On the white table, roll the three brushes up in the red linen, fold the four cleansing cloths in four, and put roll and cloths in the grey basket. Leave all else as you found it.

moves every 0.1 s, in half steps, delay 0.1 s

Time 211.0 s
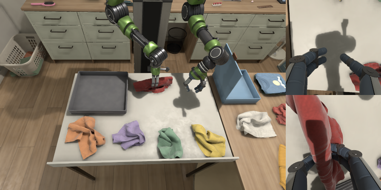C556 R528705403501594467506467406013t500469648i512498646m488500645e472622466 L581685381500598483400500497029t500524645i512477647m488477647e579623475

R498510544530498501500
R498508544527498501500t500508499
R499506540524498501500
R498506534520498501500
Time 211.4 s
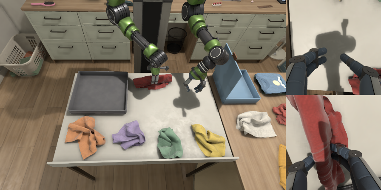C556 R528707411501599483507483402013t500469648i512498646m488501645e474622464 L581685381500598483400500497029t500524645i512477647m488477647e579623475

R499504524514500501500
R499504514510500500500t500508499
hold
hold
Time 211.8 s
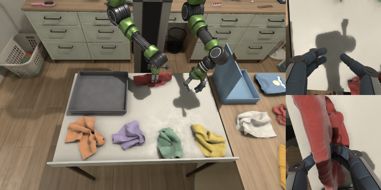C556 R528707415500600492508492401013t500469649i512498646m488501645e475622463 L581685381500598483400500497029t500524645i512477647m488477647e579622475

hold
hold
Ri500503500m500503500
hold
